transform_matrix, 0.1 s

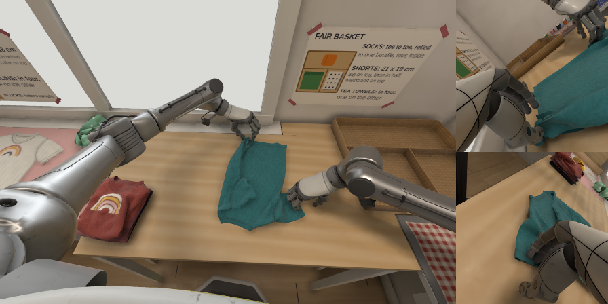R 440 -205 861, 2 -14 -99, -13 98 -14, 42, tips 14 22 134, 25 80 136, 6 80 135, -11 81 131. L 702 14 885, 0 -33 -95, 0 95 -33, 31, tips 15 -26 134, 25 -73 135, 6 -73 135, -11 -70 132. Base. Head 9 52. Camera 130 10 1494, 61 9 -79, 15 -99 0
right matrix: -0.991 -0.130 0.021 0.440 -0.132 0.982 -0.136 -0.205 -0.003 -0.138 -0.990 0.861; gripper: 0.042; thumb: 0.014 0.022 0.134; index: 0.025 0.080 0.136; middle: 0.006 0.080 0.135; ring: -0.011 0.081 0.131
left matrix: -1.000 0.004 0.001 0.702 0.004 0.945 -0.326 0.014 -0.003 -0.326 -0.945 0.885; gripper: 0.031; thumb: 0.015 -0.026 0.134; index: 0.025 -0.073 0.135; middle: 0.006 -0.073 0.135; ring: -0.011 -0.070 0.132
base: 0.000 0.000 0.000
head: 0.150 0.900

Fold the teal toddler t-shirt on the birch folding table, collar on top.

right matrix: -0.991 -0.130 0.021 0.440 -0.132 0.981 -0.140 -0.205 -0.002 -0.142 -0.990 0.859; gripper: 0.043; thumb: 0.014 0.021 0.134; index: 0.026 0.081 0.136; middle: 0.007 0.080 0.135; ring: -0.011 0.081 0.132
left matrix: -1.000 0.004 0.001 0.703 0.004 0.945 -0.326 0.017 -0.002 -0.326 -0.945 0.884; gripper: 0.024; thumb: 0.016 -0.030 0.134; index: 0.025 -0.069 0.135; middle: 0.006 -0.069 0.135; ring: -0.011 -0.064 0.132
